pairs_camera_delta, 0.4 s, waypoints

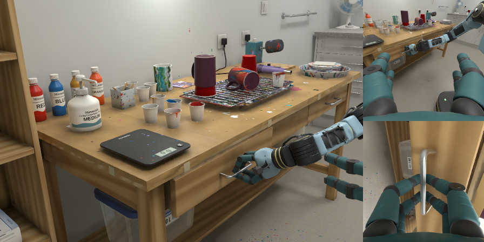R 180 152 1052, -66 34 67, -41 -91 5, 0, tips 19 -7 130, 19 7 129, -19 6 129, -19 -6 129. L 301 74 533, 4 -16 99, 100 -5 -5, 112, tips 19 66 131, 19 -66 131, -19 -66 131, -19 66 131. Camera 525, -3 -94 -33

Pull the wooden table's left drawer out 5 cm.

R: position x=+7 y=+0 z=-7 rotation rx=+0.1 ry=+0.1 rz=+0.1 thumb thumb_x=+0 thumb_y=+15 thumb_z=-7 index index_x=+0 index_y=-20 index_z=-11 middle middle_x=+0 middle_y=-20 middle_z=-11 ring ring_x=+0 ring_y=+20 ring_z=-11 | L: position x=+1 y=+0 z=+0 rotation rx=+0.1 ry=+0.0 rz=+0.1
